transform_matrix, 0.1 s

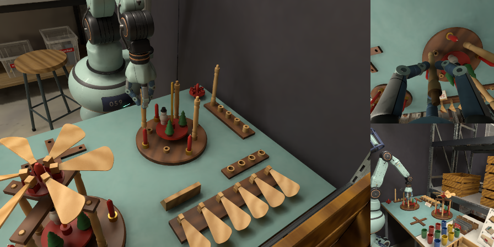R 343 -10 947, 0 0 -100, 67 74 0, 13, tips 0 -14 147, 13 7 147, -13 7 147. Base. Camera 1016 -296 1432, -65 44 -62, 54 84 4
matrix: -0.742 0.670 0.000 0.343 0.670 0.742 0.004 -0.010 0.003 0.003 -1.000 0.947; gripper: 0.013; thumb: 0.000 -0.014 0.147; index: 0.013 0.007 0.147; middle: -0.013 0.007 0.147
base: 0.000 0.000 0.000

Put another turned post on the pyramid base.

matrix: -0.742 0.670 -0.009 0.346 0.670 0.742 0.015 -0.006 0.017 0.005 -1.000 0.947; gripper: 0.000; thumb: 0.000 -0.006 0.143; index: 0.001 0.002 0.142; middle: -0.001 0.000 0.140
